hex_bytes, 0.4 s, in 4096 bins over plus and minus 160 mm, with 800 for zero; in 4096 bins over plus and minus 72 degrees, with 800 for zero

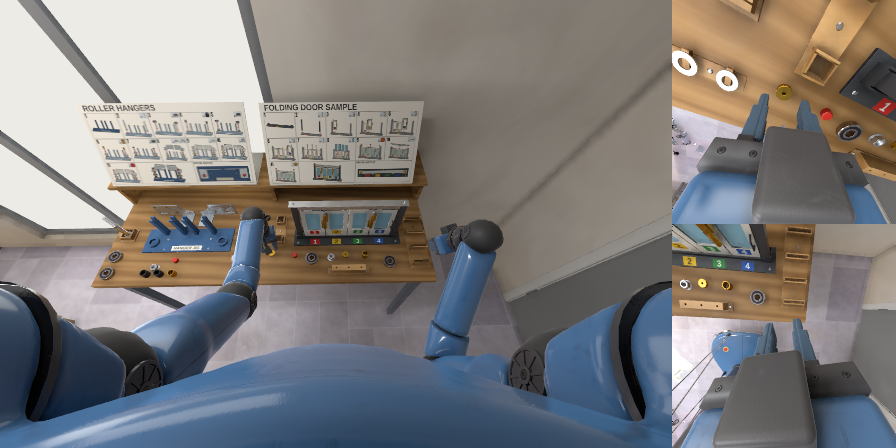R 315 664 342, 0 92 39, 96 -10 25, 26. L -275 893 444, 0 100 0, 96 0 27, 42. Base. Head 0 58. Camera 956, 0 85 53, 100 0 0

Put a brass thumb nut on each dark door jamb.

800800800800800800B9C7F98009F4800800800976800800800800800
